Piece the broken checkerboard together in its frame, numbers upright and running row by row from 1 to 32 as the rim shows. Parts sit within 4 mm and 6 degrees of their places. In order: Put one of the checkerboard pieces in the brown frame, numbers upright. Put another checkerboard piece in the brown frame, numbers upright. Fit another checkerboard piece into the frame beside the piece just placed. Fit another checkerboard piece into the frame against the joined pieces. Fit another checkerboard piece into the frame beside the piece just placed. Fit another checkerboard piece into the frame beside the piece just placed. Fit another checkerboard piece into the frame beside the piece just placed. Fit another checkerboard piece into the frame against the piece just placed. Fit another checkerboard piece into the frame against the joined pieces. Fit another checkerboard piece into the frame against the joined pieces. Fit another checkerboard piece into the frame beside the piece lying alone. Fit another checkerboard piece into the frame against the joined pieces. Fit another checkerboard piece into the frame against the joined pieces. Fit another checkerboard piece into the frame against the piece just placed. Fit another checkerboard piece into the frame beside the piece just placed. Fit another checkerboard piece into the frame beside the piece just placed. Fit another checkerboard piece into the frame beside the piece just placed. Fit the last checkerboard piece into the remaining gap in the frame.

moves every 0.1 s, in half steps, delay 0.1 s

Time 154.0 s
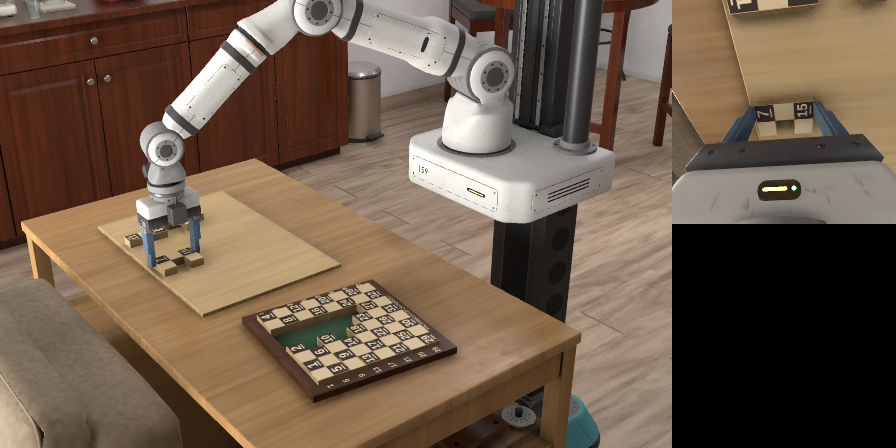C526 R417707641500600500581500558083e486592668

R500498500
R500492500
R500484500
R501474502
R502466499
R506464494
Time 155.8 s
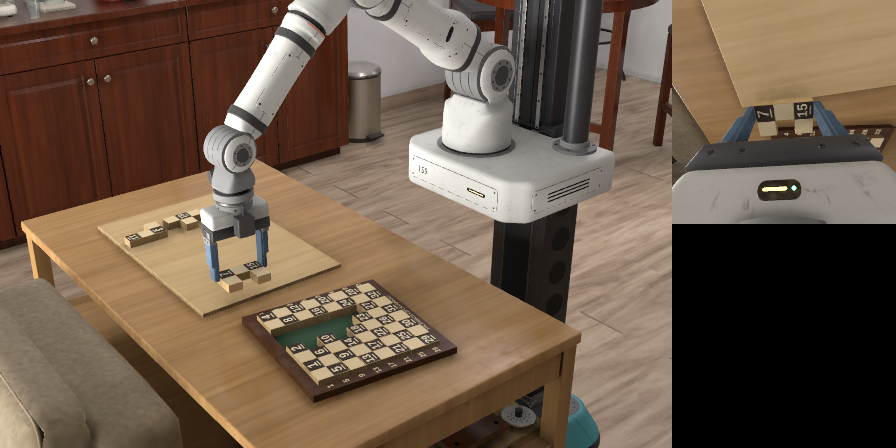C526 R455697604500600500585500552083e508576648

R591502412500506500500
R591508412
R588514415499504498500
R580518422499504498500
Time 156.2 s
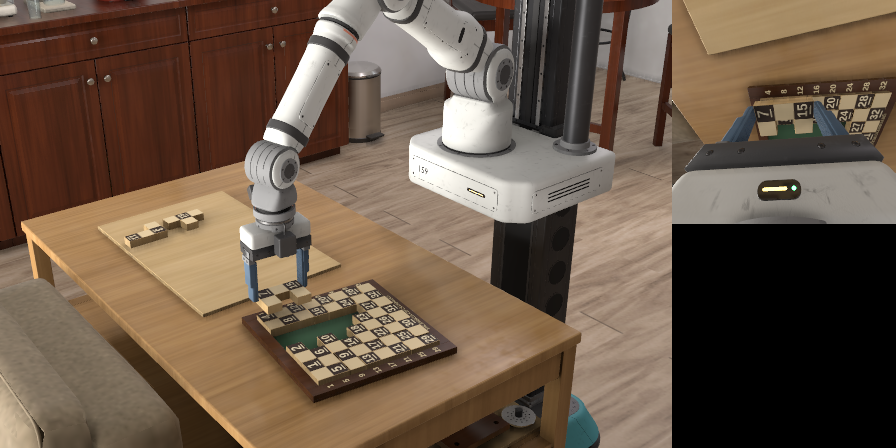C526 R473697586500600501587500550083e518576638

R569518434499504498500
R547516455
R526512474498502501500
hold
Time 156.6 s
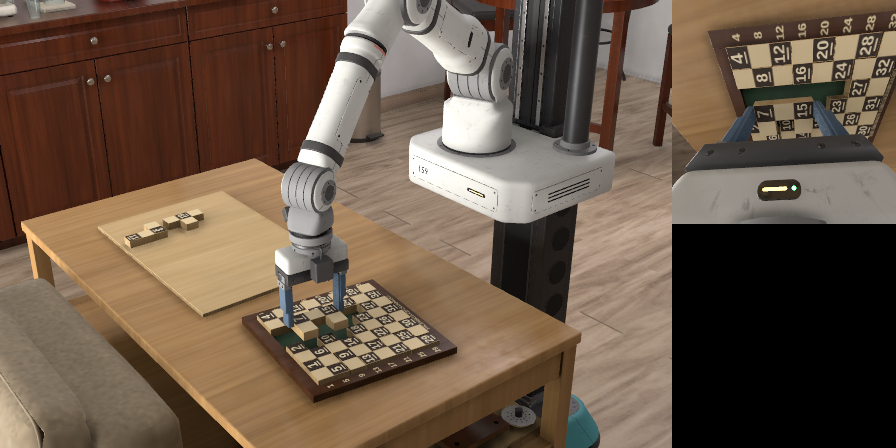C526 R487701572500600500588500548083e525580630

R504502500
hold
hold
hold
